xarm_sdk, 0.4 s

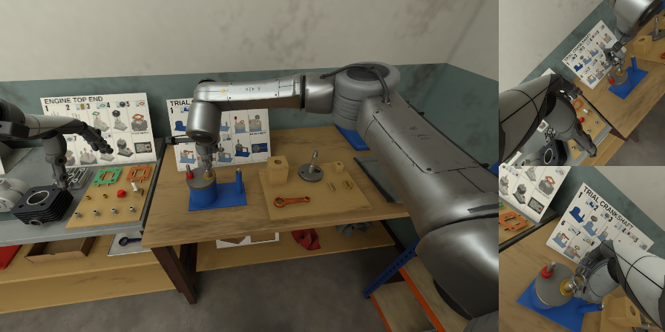R 688 21 176, 0 2 -100, 100 -5 0, 24, tips 15 29 134, 26 70 135, 6 69 135, -11 47 60. L 549 271 324, 0 0 -100, -94 34 0, 104, tips 9 10 133, 25 -112 135, 6 -113 135, -11 -113 131. Base. Camera 139 -14 631, 73 -14 -66, -19 -98 0
right.set_servo_cartesian([687.6, 20.5, 176.1, -179.8, -0.9, 87.0])
right.set_gripper_position(197)
right.move_thumb(15.1, 29.3, 134.1)
right.move_index(25.8, 70.0, 135.4)
right.move_middle(6.2, 69.1, 134.8)
right.move_ring(-10.9, 47.0, 60.2)
left.set_servo_cartesian([548.9, 271.4, 324.2, -179.8, 0.0, -109.8])
left.set_gripper_position(850)
left.move_thumb(8.8, 9.9, 133.1)
left.move_index(24.9, -112.4, 134.9)
left.move_middle(6.5, -112.6, 135.3)
left.move_ring(-11.3, -113.2, 131.3)
base.move(0.0, 0.0, 0.0)

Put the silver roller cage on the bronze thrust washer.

right.set_servo_cartesian([685.6, 20.5, 174.1, -180.3, -1.7, 86.5])
right.set_gripper_position(77)
right.move_thumb(15.1, 44.4, 130.1)
right.move_index(24.5, 60.2, 132.5)
right.move_middle(6.3, 65.1, 133.8)
right.move_ring(-10.9, 47.0, 60.3)
left.set_servo_cartesian([548.9, 271.3, 324.2, -179.8, 0.0, -109.8])
base.move(-0.1, -0.1, 0.0)
